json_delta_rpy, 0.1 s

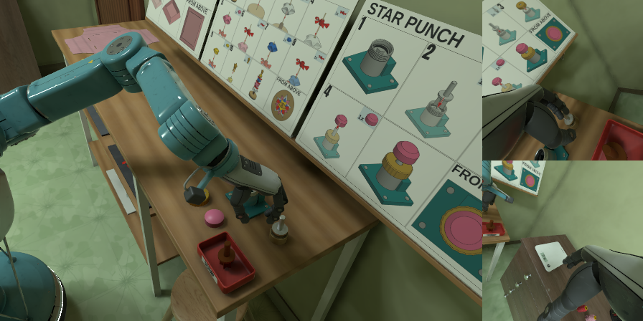R 567 -27 273, 0 0 -100, 100 0 0, 96, tips 15 -12 123, 21 106 124, 4 106 125. L 732 360 104, 6 6 -100, -74 -66 -8, 30, tips 15 -25 124, 24 -69 126, 7 -69 125. Base. Camera 900 -24 581, -37 67 -64, 84 54 8

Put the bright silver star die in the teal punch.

{"left": {"position": {"x": 5.0, "y": 12.6, "z": -1.1}}}
